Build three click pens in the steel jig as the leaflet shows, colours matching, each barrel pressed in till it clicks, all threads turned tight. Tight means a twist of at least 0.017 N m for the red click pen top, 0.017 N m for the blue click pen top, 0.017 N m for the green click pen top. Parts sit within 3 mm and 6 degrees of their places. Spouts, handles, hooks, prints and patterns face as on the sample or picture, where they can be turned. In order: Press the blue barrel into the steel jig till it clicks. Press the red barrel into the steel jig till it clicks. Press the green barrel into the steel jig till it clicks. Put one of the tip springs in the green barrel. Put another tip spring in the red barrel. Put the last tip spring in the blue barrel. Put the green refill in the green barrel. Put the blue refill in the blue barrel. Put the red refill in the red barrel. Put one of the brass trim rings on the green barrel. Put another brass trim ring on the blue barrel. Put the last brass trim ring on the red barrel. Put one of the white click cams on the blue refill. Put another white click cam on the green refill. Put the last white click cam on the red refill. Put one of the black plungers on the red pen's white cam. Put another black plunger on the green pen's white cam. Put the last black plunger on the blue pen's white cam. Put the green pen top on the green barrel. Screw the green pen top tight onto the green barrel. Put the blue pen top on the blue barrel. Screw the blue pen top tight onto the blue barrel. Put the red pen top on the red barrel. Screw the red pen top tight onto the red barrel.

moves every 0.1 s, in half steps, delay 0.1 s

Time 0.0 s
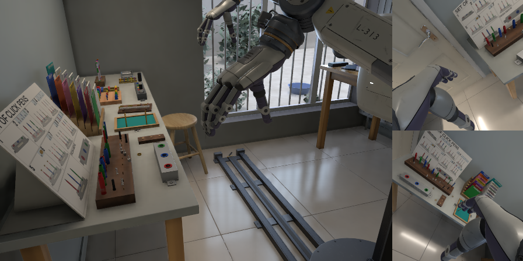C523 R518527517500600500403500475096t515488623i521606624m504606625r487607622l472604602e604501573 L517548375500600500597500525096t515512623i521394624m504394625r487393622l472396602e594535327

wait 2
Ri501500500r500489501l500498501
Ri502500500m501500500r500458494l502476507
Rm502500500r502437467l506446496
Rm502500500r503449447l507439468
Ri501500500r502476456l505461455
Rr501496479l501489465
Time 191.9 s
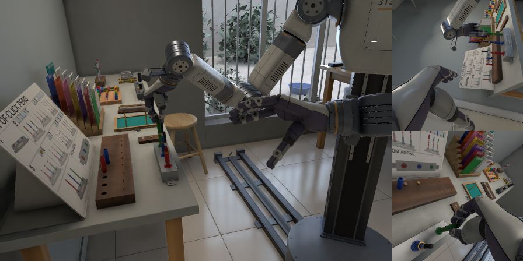C523 R466579466505600502428502570008t515535625i524557626m506558626r490541561l478540555e542575485 L526560380417552481547549427096t515512623i521394624m504394625r487393622l472396602e655551389

R498502502502556500500e514490377
R498502502500586500500e508464342
R500502498500606500500e492434332
R499502496502612500500e475408352
R500502500502604498500m500500499e465398386
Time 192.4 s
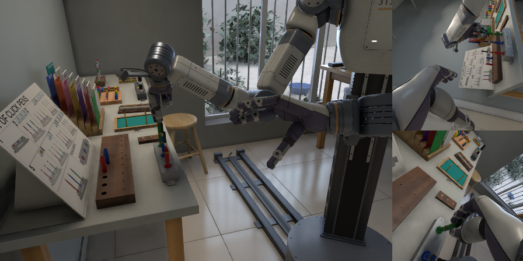C523 R466579466505600498493502600008t515535625i524558626m507559627r490541561l478540555e542564450 L526560380417552481547549427096t515512623i521394624m504394625r487393622l472396602e655551389

R500500500502590498500e459398419
R498500500502558500500i500499500
Re486470484
Rm500499500
R502500500500500500500
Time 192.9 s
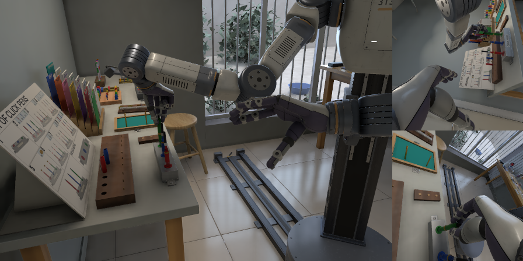C523 R466579466504600497535501594008t515535625i524557626m507559626r490541561l478540555e536549439 L526560381417552481547549427096t515512623i521394624m504394625r487393622l472396602e655551389

hold
Rt500492499i500509499m500508499r500500501l500500501
R498500500500496500500t500490499i500511499r500500502l500499502e501496494
R500500500500494502500t500493499l501499503e507498491
R502500500505492505500t500498500i500503500m500502500r500500502e517508490
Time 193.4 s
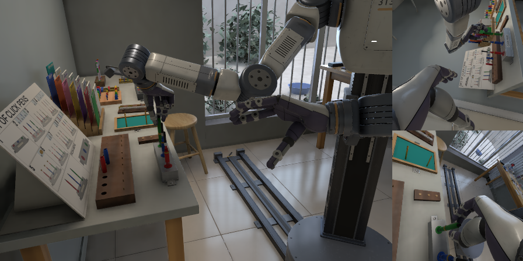C523 R466580466504600497534502594024t515527624i524567625m507566625r490541562l478539557e537549438 L526560381417552481547549427096t515512623i521394624m504394625r487393622l472396602e655551389

R502500500507486509500r500500502
R500500500505476507500t500501500i500498500r500500502l500500501
R500500500501458504500r500500502l500500501
R500500500500426500500
R502500500500398500500
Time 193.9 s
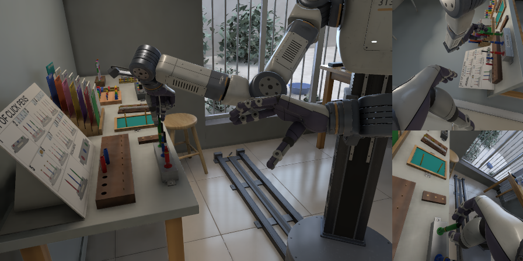C523 R466580466500600500503500600023t515528624i524566625m507566625r490541565l479539559e545556438 L526560381417552481547549427096t515512623i521394624m504394625r487393622l472396602e655551389

R502500500500384500500
R502500500500384500500
R502500502502384500500e549558548
R502500502502384502500
R502502502500384500500
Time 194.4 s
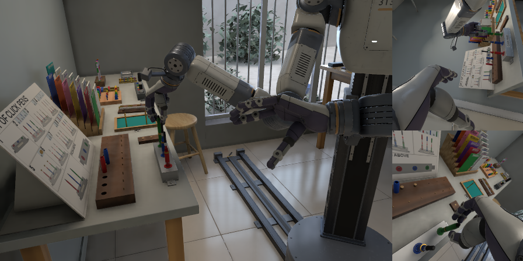C523 R466579466500600500417500556023t515528624i524566625m507566625r490541565l479539559e559571447 L526560380417552481547549427096t515512623i521394624m504394625r487393622l472396602e655551389

R500502502500382500500
R500500502500382500500
R500500502500382500500
R500500502498384498500
R500500502498384498500
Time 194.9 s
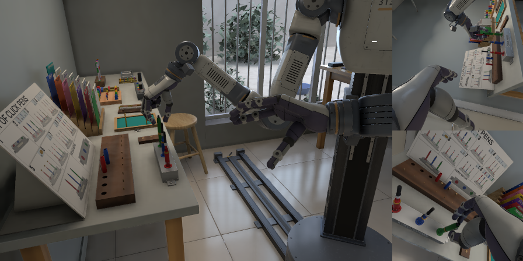C523 R467579466499600501405500469023t515528624i524566625m507566625r490541565l479539559e556577462 L526560381417552481547549427096t515512623i521394624m504394625r487393622l472396602e655551389

R500500502498384498500
R499500504500382498500e429476594
R499500504500382498500e428466626
R499500504500384498500e427448651
R499502504499384496500e424424649
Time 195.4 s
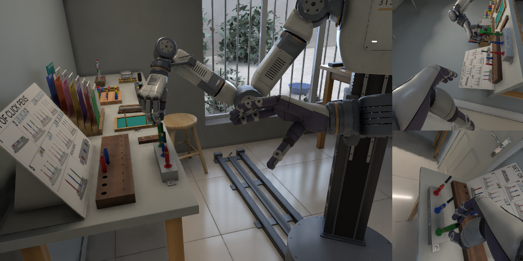C523 R466579466498600501487501401023t515528624i524566625m507566625r490541565l479539559e536571494 L526560380417552481547549427096t515512623i521394624m504394625r487393622l472396602e655551389

R499502504499388496500e423402623
R501500504499400496500e427394592
R501500504499424496500e441408558
R499500504500460498500
R499500504500488498500
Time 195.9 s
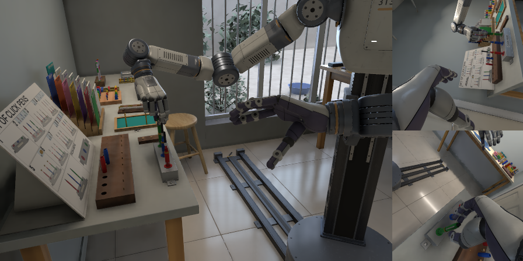C523 R466580467499600500557501418023t515528624i524566625m507566625r490541565l479539559e521550514 L526560381417552481547549427096t515512623i521394624m504394625r487393622l472396602e655551389

hold
hold
R498498500500500500500t500504500i500498500m500496500
Rt500505500i500496500m500495500
R500500500t500505500m500495500
